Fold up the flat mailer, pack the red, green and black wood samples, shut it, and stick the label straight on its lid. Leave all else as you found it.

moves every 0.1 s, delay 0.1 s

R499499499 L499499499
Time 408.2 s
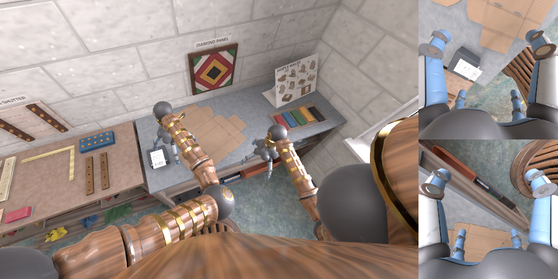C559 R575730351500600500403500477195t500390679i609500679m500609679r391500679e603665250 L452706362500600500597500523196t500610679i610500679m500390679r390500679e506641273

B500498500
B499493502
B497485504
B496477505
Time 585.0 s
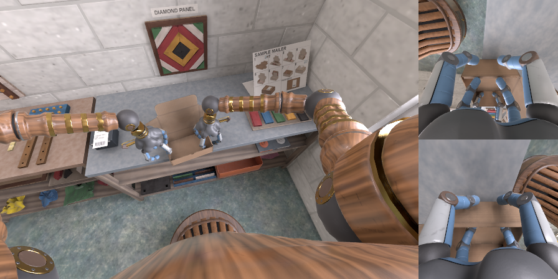C559 R496710372495600498459496409062t500461679i539500679m500543679r457500679e599612349 L437696349518598507410514541065t500542679i542500678m500458679r458500679e347578293

R493503499503500489500t500505500i495500500 L502495496t500513500i514500500m498480502r479499501
R497502499503500490500t500505500i498500500e470493514 L506484494499499502500t500516500i517499500m500472501r472499500e503488507
R499501499502500491500t500505498i491500496m500491497r509500497 L511476492500498502500t500514500i515500500m501479499r480500499e502485506
R501501500501500493500t500514492i476500488m500475490r526500489 L518477490501497501500t500509500m502493498r495501499e504490507
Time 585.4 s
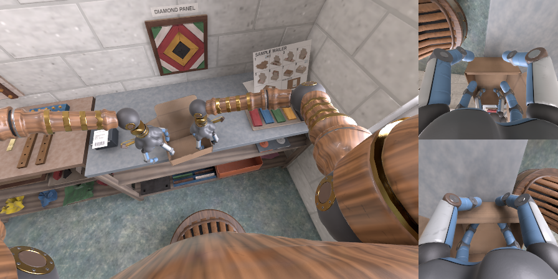C559 R495711371511599503459507409057t500466679i535500679m500543679r458500679e587609354 L439692347516598507409512540103t500558679i558500679m498436680r434499680e348575293

R502501500t500523487i464500479m500462481r538499480 L525484488502495501500m502502499r503501500
R503501500500499498500t500521487i468501480m500466481r533499481 L533492488502492501500r505501500
R502501501499500499500t500514493i479501488m500477487r521499488 L539498488503491500500m500503500
R502501502498500501500t500510496i484504492m502482490r516498492 L540500487503491500500
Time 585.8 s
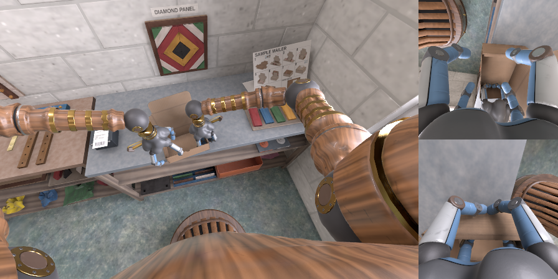C559 R495711371516599503460509409013t500485669i511497666m498518669r483502667e582608356 L450686342514598511406510531111t500565679i564500678m500434679r434500679e351575297

R503500502498500502500i484504491 L539500486503491501500
R503500501498500504500r517497491 L540500486503491501500
R504500501497501507500t500510494i483504489m503482488r517497490 L541500486503491501500e530524524
R504499502496501507500r517496489 L540500487503490501500e534524524
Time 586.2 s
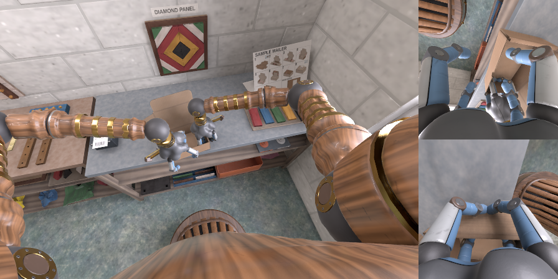C559 R496712372512599499460504409012t500485671i511497668m498518671r484502669e584609355 L468686337512598517402508518110t500565679i564500678m500435679r434500679e360586305

R503498502497500505500t500510493 L540500487503490501500e535525522
R502499502497500505500i483505488 L539500487503491501500e539525521
R502500501497500506500 L539500487503491502500e544524522
R501500501498501505500r518495488 L537501490503491502500e544522519
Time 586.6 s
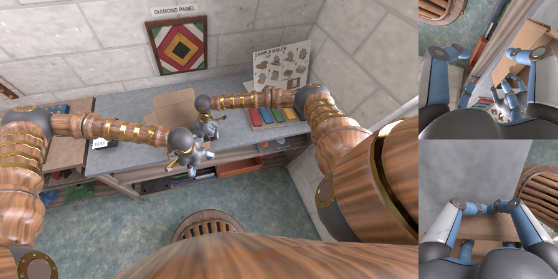C559 R497712373503600494459496409012t500486671i511497668m498517671r484502670e590610353 L485686332507597523400506504110t500565679i564500678m500435679r435500679e376597316

R500500501498501505500 L535503495503491501500e542520515
R498500505i483506489 L529506505503491501500e537517512
R496499509m504482488 L522510514503491502500e531513509
R493499512 L515512521503491501500e525509506
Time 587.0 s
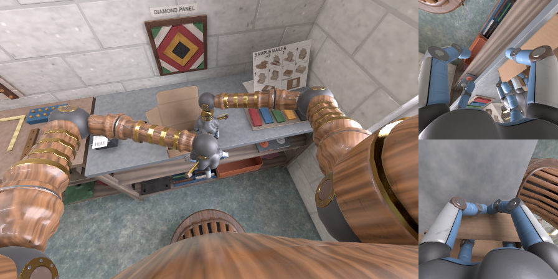C559 R496712375498600491459491409012t500486671i511497668m498517671r484502670e593611351 L498688333500596527401503489110t500565679i564500678m500435679r435500679e394606323

R493499514r518494488 L510512524502492501500e517507504
R495499511m504482487 L508510522502494501500
R496498508i483507489 L507508518502495500500
L504506512502497500500
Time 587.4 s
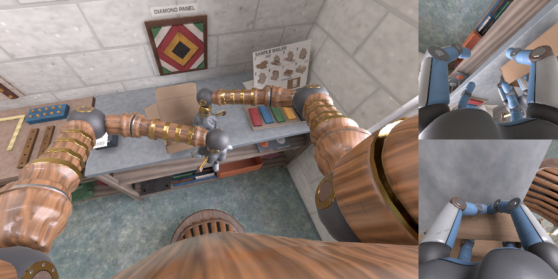C559 R494712381498600491459491409012t500486671i511497668m498517671r484502670e589611352 L503693343495595529402501478110t500565679i564500678m500435679r435500679e404609325

L502504507501498500500
Rr518493488 L501501503501499500500
Rm505482488
hold
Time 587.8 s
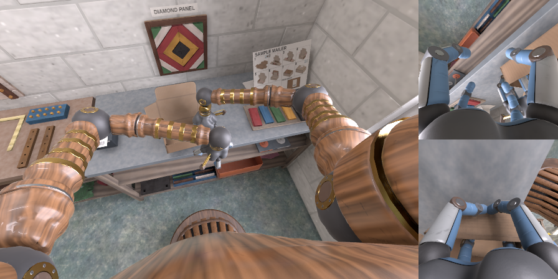C559 R493711381498600491459491409012t500486671i511497668m498517671r484502670e588611353 L504694346493595530403501475110t500565679i564500678m500435679r435500679e407610326

Rm505482487
Ri483508488
hold
R499499499m506482487r518492487
L499499498
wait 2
Ri483509488
hold
R499500499499500499500t500509494r518491487
